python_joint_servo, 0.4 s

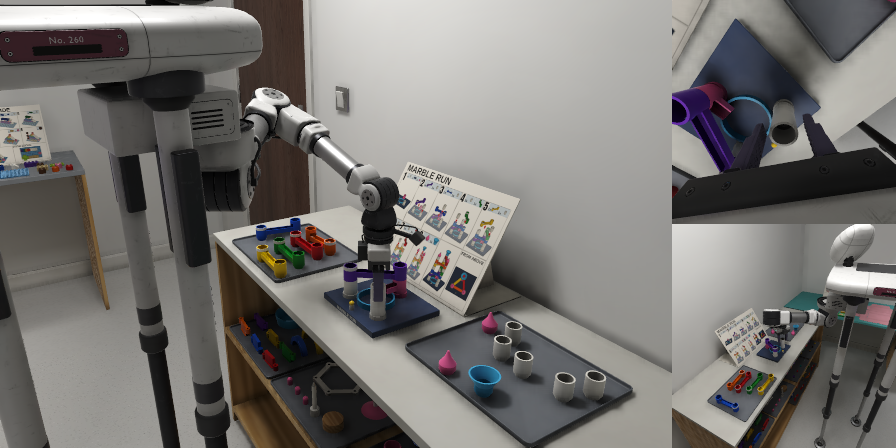R joints -52 104 109 136 94 67 -45, 560 -67 88, 0 0 -100, -62 -79 0, 52. Torso joints 662. Base. Camera -147 -910 662, 54 76 -35, 81 -58 -2
arm.servo_j([-0.902, 1.810, 1.909, 2.374, 1.641, 1.166, -0.781])
arm.gripper.move(0.052)
torso.move(0.662)
base.move(0.000, 0.000, 0.000)

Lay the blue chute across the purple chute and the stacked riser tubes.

arm.servo_j([-1.059, 1.904, 1.726, 2.398, 1.448, 1.224, -0.652])
arm.gripper.move(0.040)
